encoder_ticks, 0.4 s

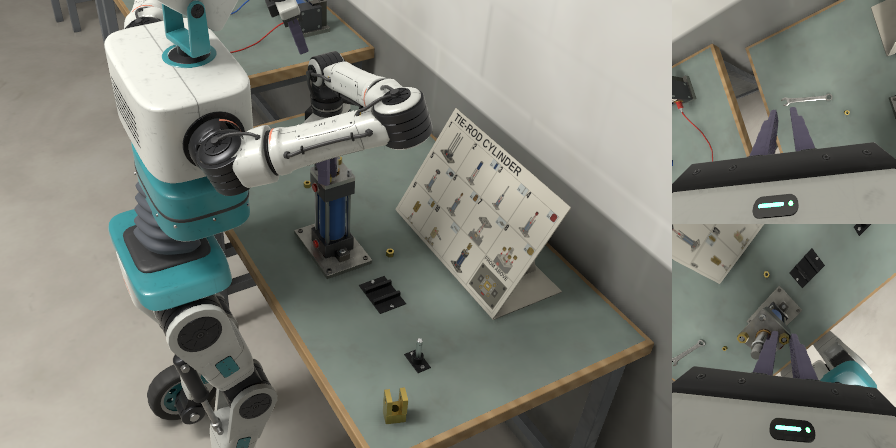R joints 112 30 -103 126 -76 78 145, 317 -87 248, 0 0 -100, -80 -60 0, 23. L joints 103 73 -88 116 -98 90 30, 468 368 310, 33 10 -94, -18 -97 -16, 23. Torso joints 385. Base. Camera -292 -1310 1278, 35 68 -65, 89 -45 1
3317,2394,872,3487,1182,2930,3701,23,3216,2879,1043,3365,935,3077,2390,23,385,0,0,2048

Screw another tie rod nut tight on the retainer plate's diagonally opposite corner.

3277,2400,907,3487,1160,2961,3149,23,3214,2880,1042,3366,933,3075,2390,23,386,0,0,2048
